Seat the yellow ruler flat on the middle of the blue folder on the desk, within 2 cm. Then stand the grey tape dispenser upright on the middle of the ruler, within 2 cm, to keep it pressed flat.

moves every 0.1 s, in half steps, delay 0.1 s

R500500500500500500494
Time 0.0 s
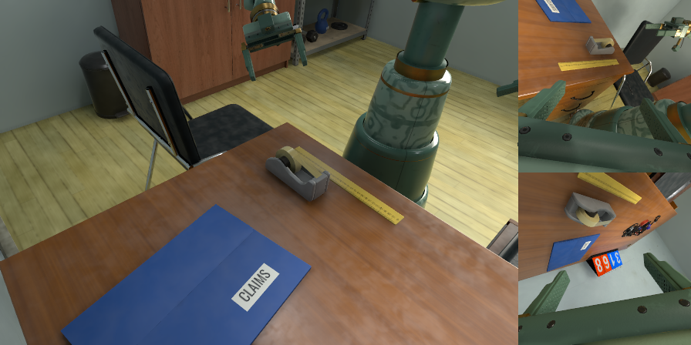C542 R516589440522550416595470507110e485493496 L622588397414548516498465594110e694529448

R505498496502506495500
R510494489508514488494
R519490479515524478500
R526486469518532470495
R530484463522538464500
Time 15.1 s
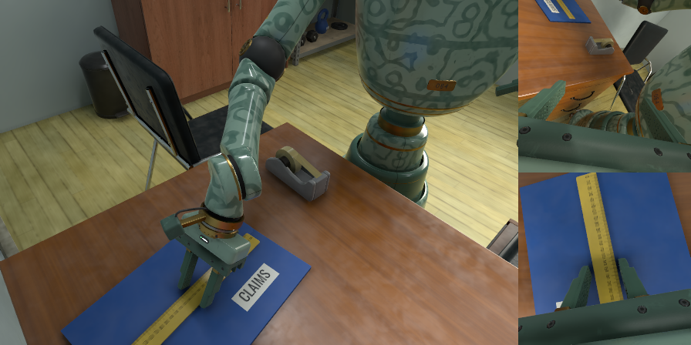C542 R480636329470587462421500561048e506574420 L622588396414548516498465594110e722577436

hold
hold
hold
R502476506500498500500
R507454512500494500511
R520436531500478500500
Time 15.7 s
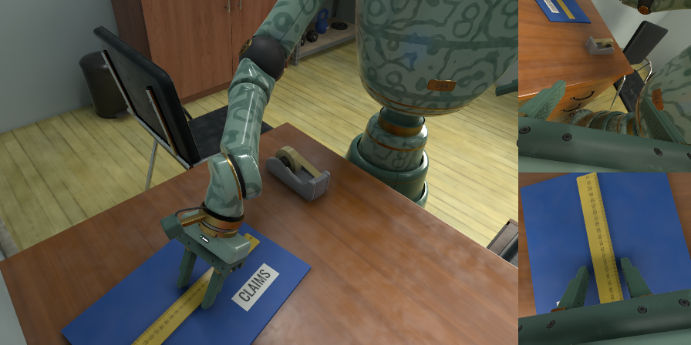C542 R480635329470587462421500561048e506574421 L622588396414548516498465594110e722577436

R535430550500460500516
R550434574500446500500
R561446591502440499510
R569462599503440501500
R573470603503438501511
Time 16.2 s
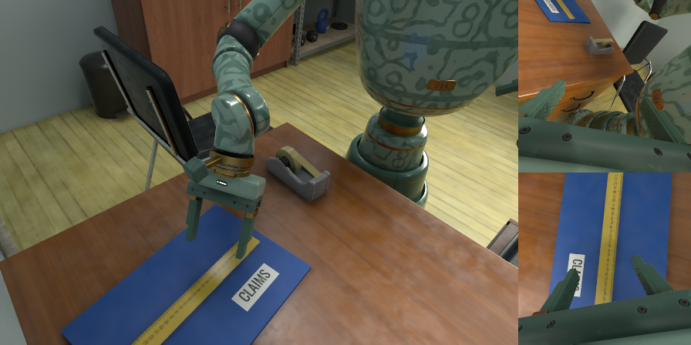C542 R490619344485587453405500530079e492572441 L622588397413548516498465594110e722576436

R574480605504438498500
R572486606504440498504
R573492608502440499500
R574494610502438499500
R575500611504438498500
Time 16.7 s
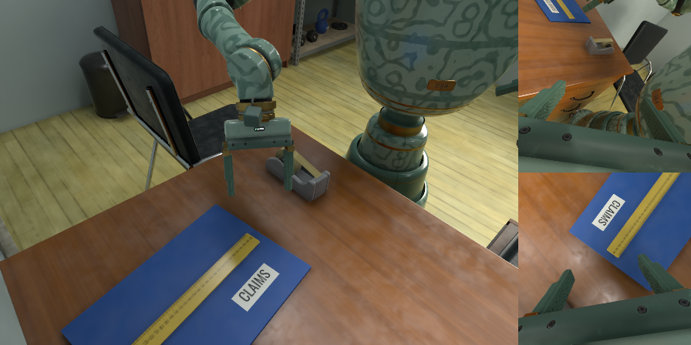C542 R508614371510588453403499477094e478556464 L622588397413548516498465594110e722577436

R574504610504440498500e481430541
R568508601502452499500e498468545
R559512590502468499500
R542514567502484499500
R527514543
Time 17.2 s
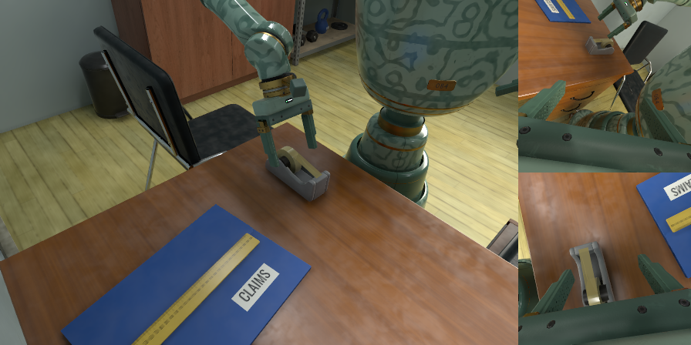C542 R526615398529588463422499437094e475543476 L622588397413548516498465594110e722577436

R514510522
hold
hold
hold
R500532500
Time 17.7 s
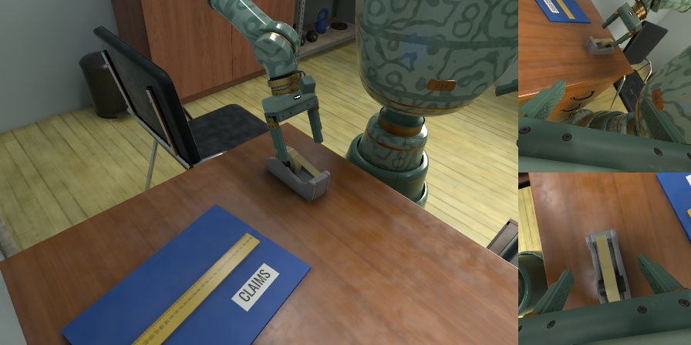C542 R529617403530589464424500435094e476545481 L622588397414548516498465594110e722577435

R497564499
R497576499e522554506
R500568500e526554510
R501552502e521540508
R501534502e515526504
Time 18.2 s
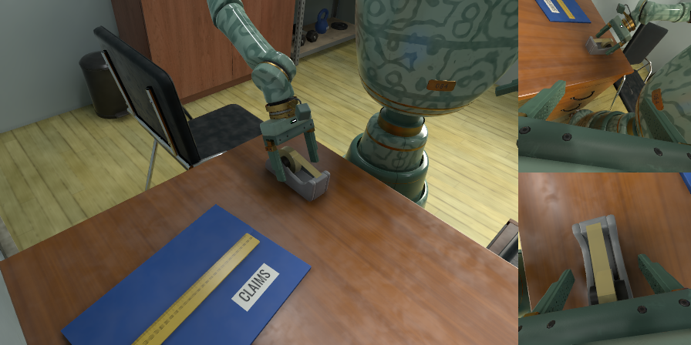C542 R529633403530588465424500435094e480554481 L622588397414548516498465594110e722577435

R500516500
hold
R500498500500498500500
R501498502500498500460
R500500500500500500460
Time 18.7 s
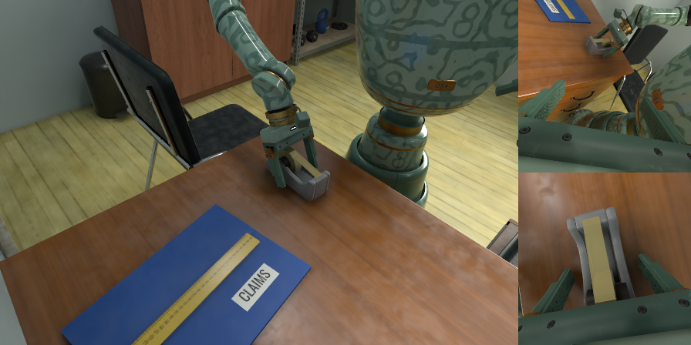C542 R529636403531588465424500435094e482558481 L622588397414548516498465594110e722576436

R500500500500500500460
R501500502500500500460
R501500502500500500490
R501500502500500500490
R501500502500500500490
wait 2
R496480495500504500500
R489460485500508500500
